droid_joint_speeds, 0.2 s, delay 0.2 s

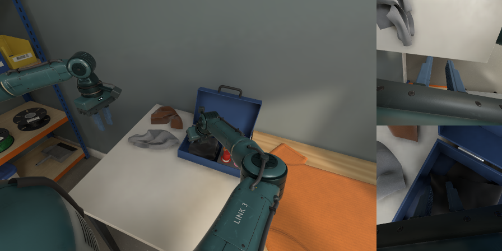R joints 84 20 -102 59 94 -47 -2, 656 -81 26, 35 31 -88, 66 -75 0, 26. L joints 88 48 -74 105 95 -100 -38, 444 191 185, 0 -9 -100, -99 11 -1, 26. Torso joints 366. Base. Camera 78 -235 605, 73 24 -64, 35 -93 5

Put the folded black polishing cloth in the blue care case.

[-0.01, 0.00, 0.00, -0.01, 0.00, 0.01, 0.00, 0.76, 0.00, 0.00, 0.00, 0.00, 0.00, 0.00, 0.00, 0.76, 0.000, 0.000, 0.000, 0.00]
